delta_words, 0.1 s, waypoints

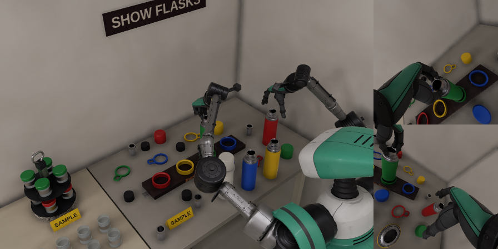R 327 842 1224, 0 100 0, -48 0 88, 96, tips 15 -12 123, 23 106 124, 6 106 125, -10 40 66, -21 39 60. L 53 883 1220, 1 100 1, 48 1 -88, 25, tips 15 -27 124, 25 -68 125, 6 -66 125, -10 -43 55, -22 -42 51. Base. Camera 1116, -2 60 80, 100 3 0

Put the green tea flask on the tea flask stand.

R right 0t500500500i499500500m499500500r500500500l500500500 L down 21 tipnear 1 tipleft 1 close 15t503473490i496516495m500512495r500501500l500500500
